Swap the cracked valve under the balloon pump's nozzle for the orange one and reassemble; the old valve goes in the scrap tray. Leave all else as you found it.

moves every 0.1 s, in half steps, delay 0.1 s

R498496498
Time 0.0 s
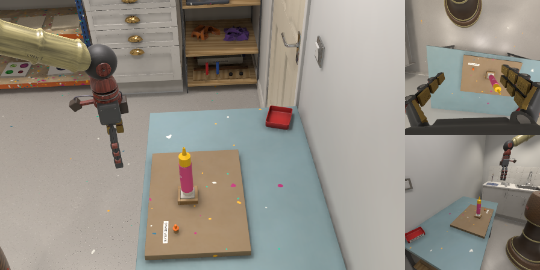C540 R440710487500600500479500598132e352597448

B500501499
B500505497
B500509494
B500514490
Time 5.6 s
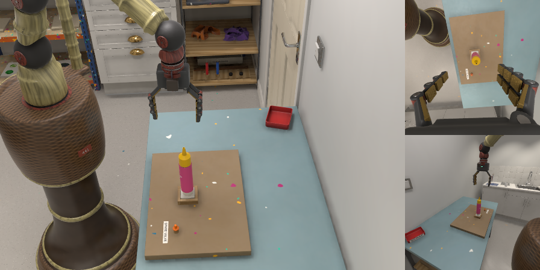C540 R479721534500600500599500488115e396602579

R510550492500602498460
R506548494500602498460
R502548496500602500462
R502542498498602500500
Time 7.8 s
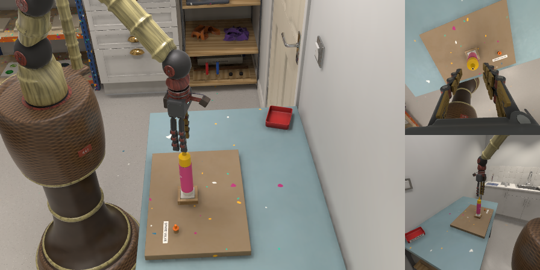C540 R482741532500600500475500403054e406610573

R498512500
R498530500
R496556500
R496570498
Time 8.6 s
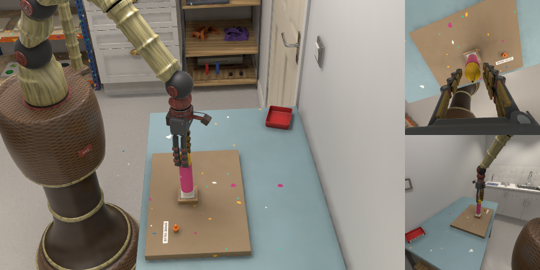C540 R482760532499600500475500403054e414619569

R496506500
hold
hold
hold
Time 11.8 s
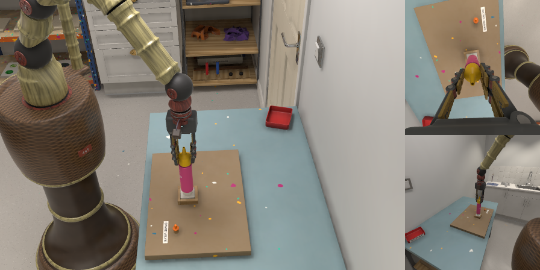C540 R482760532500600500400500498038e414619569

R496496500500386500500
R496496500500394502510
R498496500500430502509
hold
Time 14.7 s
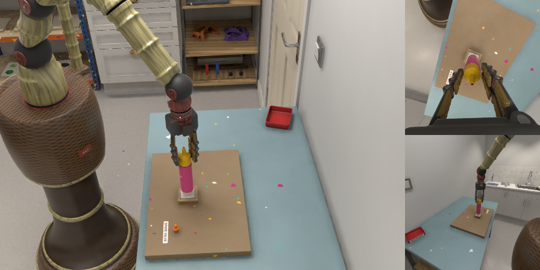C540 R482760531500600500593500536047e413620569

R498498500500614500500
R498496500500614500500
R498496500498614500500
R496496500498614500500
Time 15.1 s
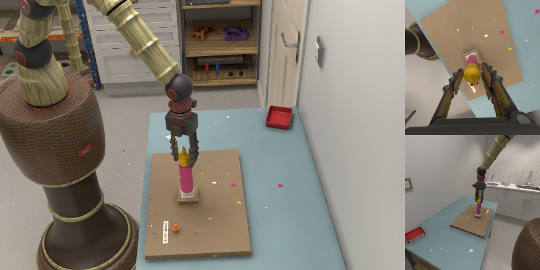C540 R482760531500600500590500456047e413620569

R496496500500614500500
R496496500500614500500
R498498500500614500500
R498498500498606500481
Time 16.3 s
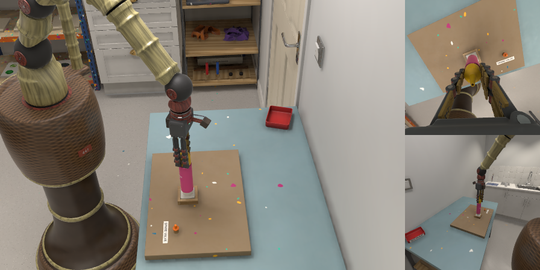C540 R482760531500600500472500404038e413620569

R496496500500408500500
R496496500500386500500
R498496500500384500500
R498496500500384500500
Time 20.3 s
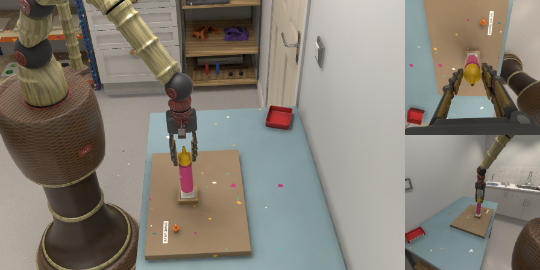C540 R482759531500600500400500499047e413619569

R498496500498614500500
R498496500498614500500
R496498500500614500500
R496496500500614500500
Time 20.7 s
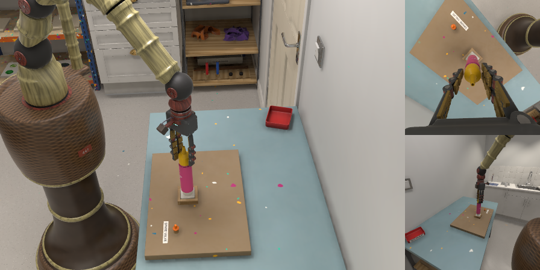C540 R482759531500600500432500573047e413620569

R496496500500614500500
R498496500500614500500
R496498500500614500500
R496498500500614500500
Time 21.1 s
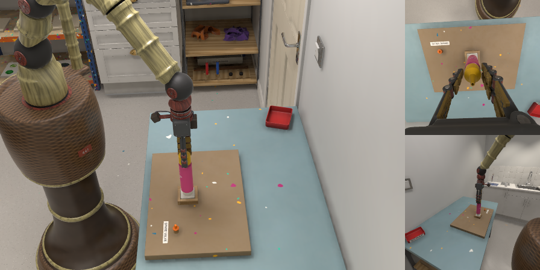C540 R482759531500600500507500600047e413620569

R496496500498614500500
R498494500498614500500
R498496500500614500500
R498496500500614498500
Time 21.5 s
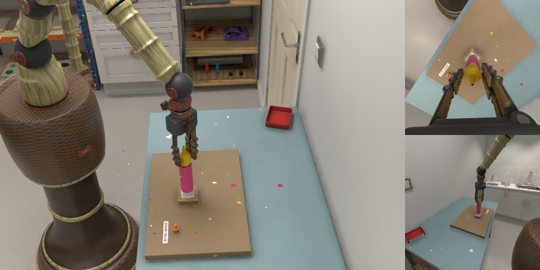C540 R482759531500600500584500554047e413620569

R496498498500614500500
R496496500500614500500
R498496500500614500500
R498496500498614500500
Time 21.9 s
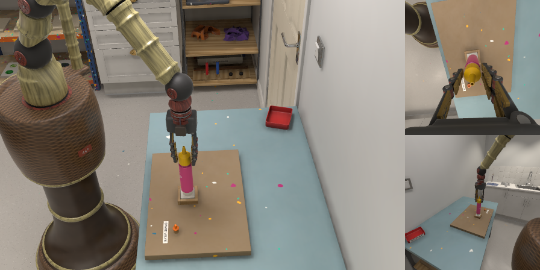C540 R482759531500600500597500474047e413620569

R496496500498614500500
R496496502500614500500
R496496500500614498500
R498496500498614500500
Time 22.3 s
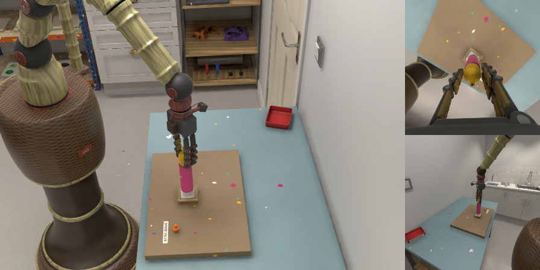C540 R482759531500600500547500412047e413620569

R496496500498614500500
R498496500500606500481
R496498500500574498500
R498498500500538500500
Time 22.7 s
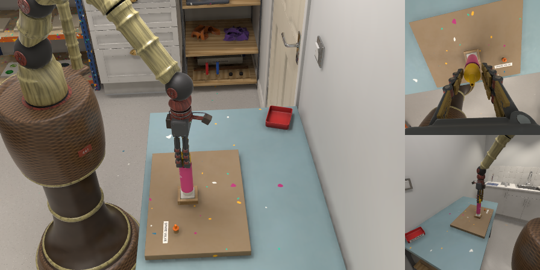C540 R482759531500600500478500403047e413620569

R496496500500514500500
hold
hold
hold
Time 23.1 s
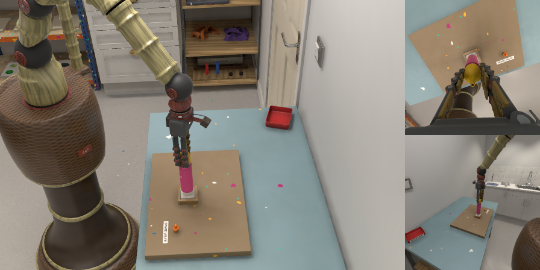C540 R482759531500600500471500404039e413620569

hold
hold
R498496500500454500500
R498496500500406500500
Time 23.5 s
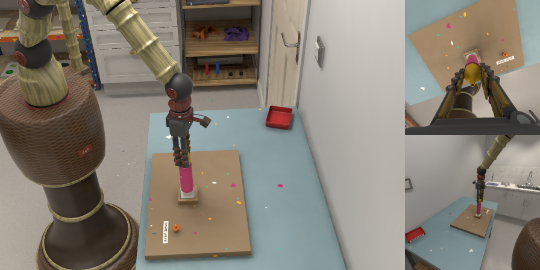C540 R482759531500600500474500403038e413620569

R496496500500386500500
R496496500500386500500
R496496500500384500500
R496496500502384500500
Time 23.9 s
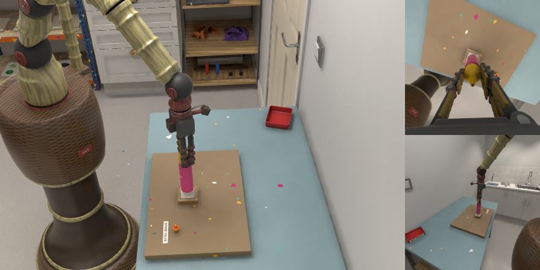C540 R482759531500600500552500415038e413620569

R496496500502384500500
R496496500500386500500
R496496500500386500500
R496496500500384502500
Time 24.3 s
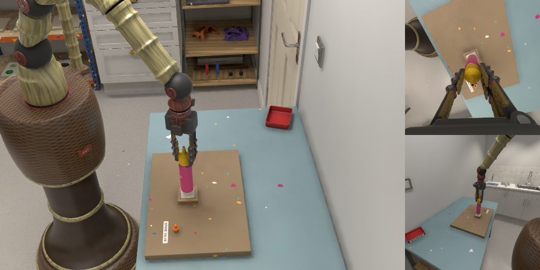C540 R482759531501600500598499481038e412620569

R496496500500384502500
R496496500500384502500
R496496500500384502500
R496496500500384502500
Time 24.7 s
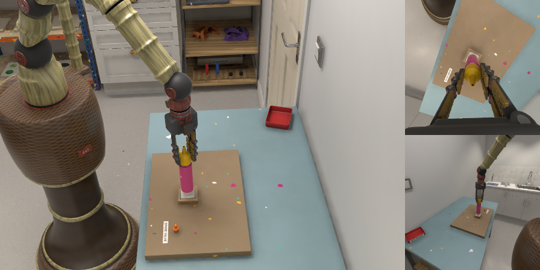C540 R482759531501600500573499568038e412620569

R496496500500384502500
R496496500500384502500
R496496500500386502500
R496496500500386500500
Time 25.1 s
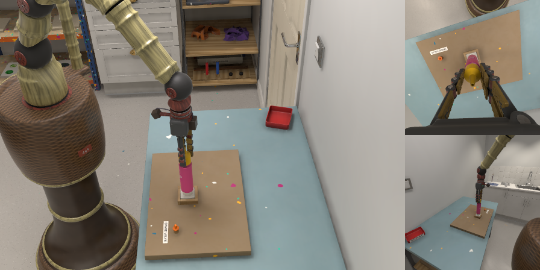C540 R482759531500600500499500600038e412620569

R496496500500384500500
R498496500500384500500
R498496500500384500500
R498496500500384500500
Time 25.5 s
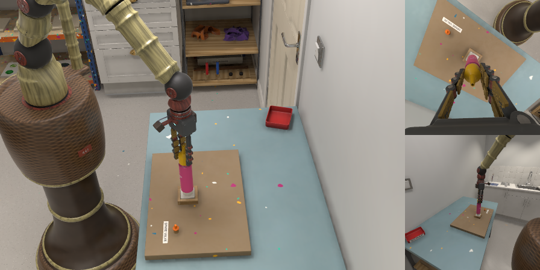C540 R482759531500600500425500566038e413620569

R496496500500384500500
R496496500500386500500
R496496500500386500500
R496496500500384500500
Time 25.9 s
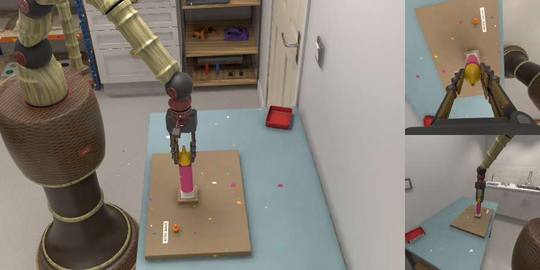C540 R482759531500600500401500489038e412620569

R496496500500384500500
R496496500500392500510
R496496500500432500509
R496496500500474500500
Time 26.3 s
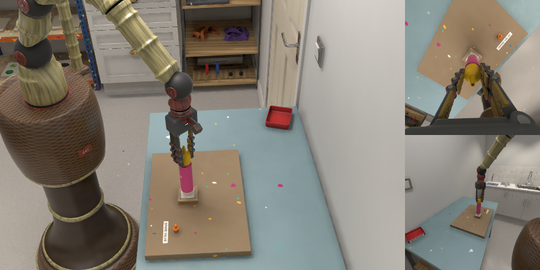C540 R482759531500600500432500427039e412620570

hold
R498496500500500500500
hold
hold
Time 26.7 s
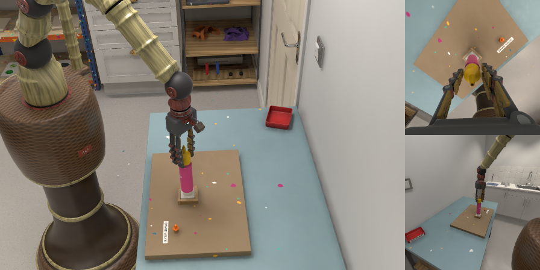C540 R482759531500600500433500426047e412620570

hold
R496496500500538500500
R496496500500578500500
R496498500500596500500
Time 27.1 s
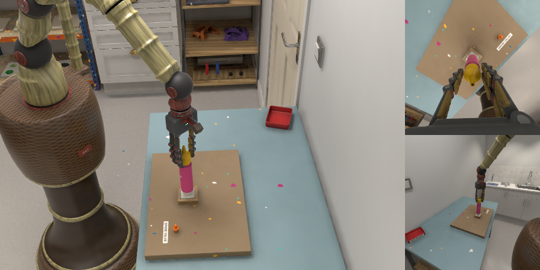C540 R482759531500600500421500439047e412620570

R498498500500596500500
R498498500500596500500
R498496500498596500500
R496496500498596500500
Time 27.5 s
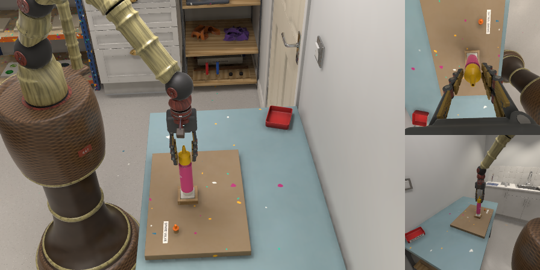C540 R482759531500600500400500504047e413620569

R496496500500596500500
R496496498500596500500
R498496498500590500481
R498496500500564500500
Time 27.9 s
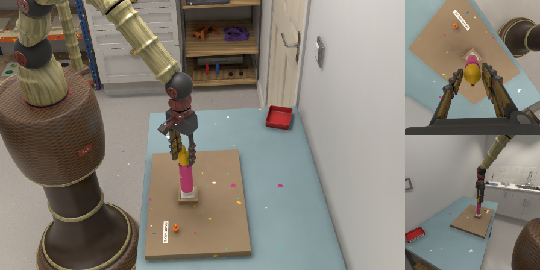C540 R482759531500600500426500567047e412620569

R496496500500534500500
R496496500
R496496500500504498500
hold
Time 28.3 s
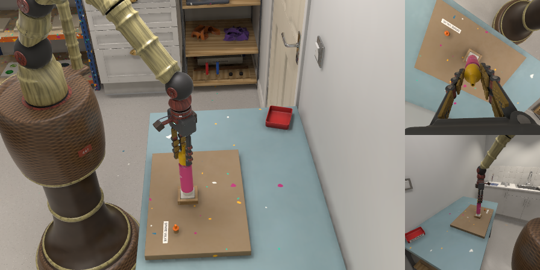C540 R482759531500600500443500582039e412620569

hold
hold
hold
R498496500500460500500
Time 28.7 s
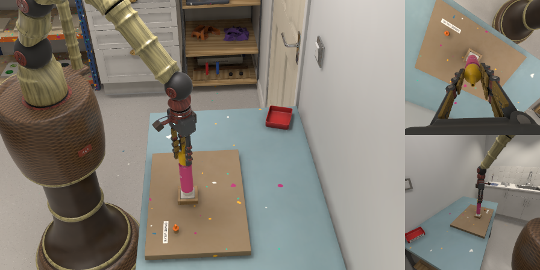C540 R482759531500600500443500582038e412620569

R498496500500420500500
R498496500500404500500
R496496500500404500500
R496496500500402500500
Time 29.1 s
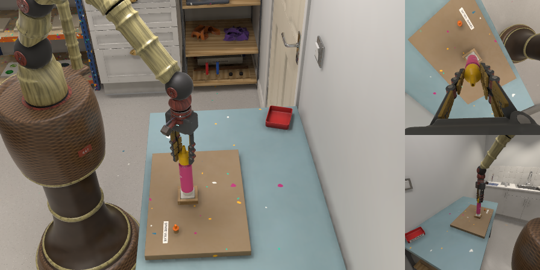C540 R482759531500600500409500542038e412620569

R496496500500402500500
R496496500500402500500
R496496500500402500500
R496496500500404500500
